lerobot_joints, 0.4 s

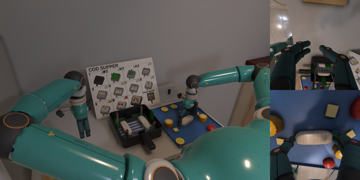R joints 100 78 -86 114 -86 75 -44, 450 -254 25, 0 0 -100, 20 -98 0, 100, tips 0 -63 146, 12 52 147, -12 57 147. L joints 134 85 -110 105 -67 81 36, 467 305 164, 0 -1 -100, 100 -8 0, 24, tips 0 20 145, 12 -20 147, -12 -20 146. Torso joints 438. Base. Camera -142 393 712, 75 -40 -52, -47 -88 0
{"right_j1.pos": 99.7, "right_j2.pos": 77.8, "right_j3.pos": -85.9, "right_j4.pos": 113.9, "right_j5.pos": -85.9, "right_j6.pos": 75.2, "right_j7.pos": -44.0, "right_grip.pos": 79, "right_thumb_x.pos": 0.0, "right_thumb_y.pos": -62.6, "right_thumb_z.pos": 145.9, "right_index_x.pos": 11.5, "right_index_y.pos": 52.2, "right_index_z.pos": 146.7, "right_middle_x.pos": -11.5, "right_middle_y.pos": 57.4, "right_middle_z.pos": 146.9, "left_j1.pos": 134.5, "left_j2.pos": 84.9, "left_j3.pos": -109.9, "left_j4.pos": 105.2, "left_j5.pos": -66.5, "left_j6.pos": 81.4, "left_j7.pos": 36.1, "left_grip.pos": 19, "left_thumb_x.pos": 0.0, "left_thumb_y.pos": 20.5, "left_thumb_z.pos": 145.2, "left_index_x.pos": 11.5, "left_index_y.pos": -20.3, "left_index_z.pos": 146.8, "left_middle_x.pos": -11.5, "left_middle_y.pos": -20.0, "left_middle_z.pos": 146.4, "t1.pos": 438.5, "forward.pos": 0.0, "left.pos": 0.0, "turn_left.pos": 0.0}

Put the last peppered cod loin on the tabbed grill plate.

{"right_j1.pos": 99.9, "right_j2.pos": 77.9, "right_j3.pos": -85.8, "right_j4.pos": 113.9, "right_j5.pos": -85.7, "right_j6.pos": 75.5, "right_j7.pos": -44.0, "right_grip.pos": 63, "right_thumb_x.pos": 0.0, "right_thumb_y.pos": -48.7, "right_thumb_z.pos": 146.8, "right_index_x.pos": 11.5, "right_index_y.pos": 43.0, "right_index_z.pos": 147.7, "right_middle_x.pos": -11.5, "right_middle_y.pos": 49.2, "right_middle_z.pos": 147.9, "left_j1.pos": 134.5, "left_j2.pos": 84.9, "left_j3.pos": -109.9, "left_j4.pos": 105.3, "left_j5.pos": -66.5, "left_j6.pos": 81.4, "left_j7.pos": 36.1, "left_grip.pos": 19, "left_thumb_x.pos": 0.0, "left_thumb_y.pos": 20.7, "left_thumb_z.pos": 145.3, "left_index_x.pos": 11.5, "left_index_y.pos": -20.0, "left_index_z.pos": 147.0, "left_middle_x.pos": -11.5, "left_middle_y.pos": -19.4, "left_middle_z.pos": 146.4, "t1.pos": 438.5, "forward.pos": 0.1, "left.pos": -0.1, "turn_left.pos": 0.0}
